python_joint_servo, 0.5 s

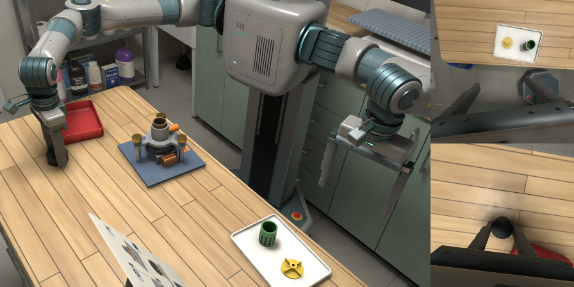R joints 94 27 -94 68 -86 89 -127, 747 -208 17, 0 0 -100, -21 -98 0, 56. L joints 111 75 -88 102 100 -110 29, 500 519 168, 0 0 -100, 0 -100 0, 128. Torso joints 619. Camera 1188 658 777, -63 -47 -62, -63 78 5
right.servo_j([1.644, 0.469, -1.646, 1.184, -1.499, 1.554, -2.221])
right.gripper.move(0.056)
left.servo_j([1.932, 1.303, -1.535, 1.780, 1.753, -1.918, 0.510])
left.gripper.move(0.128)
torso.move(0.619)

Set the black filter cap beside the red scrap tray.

right.servo_j([1.649, 0.465, -1.659, 1.179, -1.492, 1.548, -2.218])
right.gripper.move(0.072)
left.servo_j([1.932, 1.302, -1.535, 1.778, 1.753, -1.919, 0.510])
